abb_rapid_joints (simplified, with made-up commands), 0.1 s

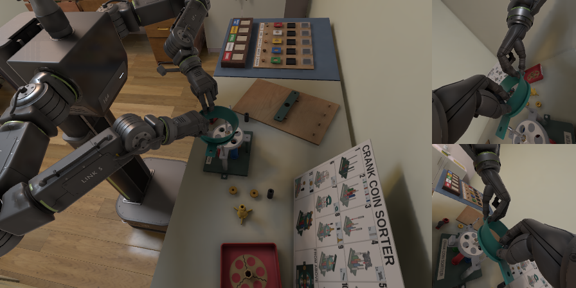R joints 98 76 -94 130 85 -35 10, 462 -164 1067, 23 25 -94, 63 70 34, 0, tips 12 33 104, 19 43 105, 5 44 104, -8 35 47, -18 35 43. L joints 95 30 -91 122 46 -52 62, 462 -74 1066, 23 -25 -94, -63 70 -34, 0, tips 12 -34 105, 22 -44 105, 5 -45 104, -9 -35 47, -18 -35 43. Torso joints 720. Base. Camera 629 -543 1556, -19 57 -80, 98 19 -10
T_ROB_R: MoveAbsJ [97.9,75.9,-94.2,129.7,85.1,-35.1,10.1], v10, fine, tool0;
T_ROB_R: g_MoveTo 0.0;
T_ROB_R: Set_thumb [12.1,33.3,103.9];
T_ROB_R: Set_index [19.0,43.2,104.9];
T_ROB_R: Set_middle [4.8,44.3,104.4];
T_ROB_R: Set_ring [-8.4,35.2,47.1];
T_ROB_R: Set_little [-18.3,34.9,43.0];
T_ROB_L: MoveAbsJ [94.7,30.2,-91.1,122.5,46.3,-52.5,61.8], v10, fine, tool0;
T_ROB_L: g_MoveTo 0.0;
T_ROB_L: Set_thumb [12.0,-34.0,104.6];
T_ROB_L: Set_index [21.6,-44.1,105.4];
T_ROB_L: Set_middle [5.0,-45.0,104.0];
T_ROB_L: Set_ring [-8.8,-35.4,47.3];
T_ROB_L: Set_little [-18.3,-34.8,42.6];
Set_torso [720.5];
Set_base [0.0,0.0,0.0];

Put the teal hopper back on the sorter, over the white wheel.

T_ROB_R: MoveAbsJ [96.8,65.9,-93.5,129.7,71.2,-36.3,27.1], v400, fine, tool0;
T_ROB_R: g_MoveTo 0.2;
T_ROB_R: Set_thumb [15.8,55.7,93.2];
T_ROB_R: Set_index [17.5,32.3,99.8];
T_ROB_R: Set_middle [4.0,35.5,99.6];
T_ROB_R: Set_ring [-8.4,36.0,46.3];
T_ROB_R: Set_little [-18.0,35.0,42.9];
T_ROB_L: MoveAbsJ [96.1,40.3,-92.8,125.2,50.7,-46.6,55.4], v500, fine, tool0;
T_ROB_L: Set_thumb [15.9,-58.1,93.5];
T_ROB_L: Set_index [17.4,-32.4,100.6];
T_ROB_L: Set_middle [4.4,-36.4,99.3];
T_ROB_L: Set_ring [-8.9,-35.5,47.3];
T_ROB_L: Set_little [-17.8,-34.0,43.2];
Set_base [-0.1,0.1,0.0];
